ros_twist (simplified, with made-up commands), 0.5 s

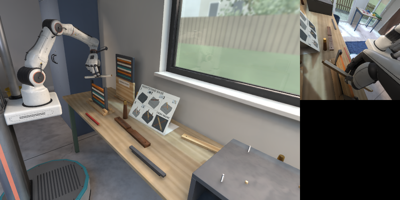R 552 248 1070, 22 6 -97, -59 -79 -19, 8, tips 20 51 176, 33 80 177, 9 80 177, -15 61 80, -31 59 72. Base. Camera 106 -1251 1461, 53 76 -38, 83 -55 5

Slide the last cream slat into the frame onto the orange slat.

twist: {linear: {x: -0.014, y: -0.024, z: -0.023}, angular: {x: 0.18, y: 0.08, z: -0.70}}
gripper: {position: 0.000}
thumb: {thumb_x: -0.002, thumb_y: -0.004, thumb_z: 0.002}
index: {index_x: 0.000, index_y: 0.000, index_z: 0.000}
middle: {middle_x: 0.000, middle_y: 0.000, middle_z: 0.000}
ring: {ring_x: 0.000, ring_y: 0.000, ring_z: 0.000}
little: {little_x: 0.000, little_y: 0.000, little_z: 0.000}
cmd_vel: {linear: {x: 0.000, y: 0.000}, angular: {z: 0.000}}
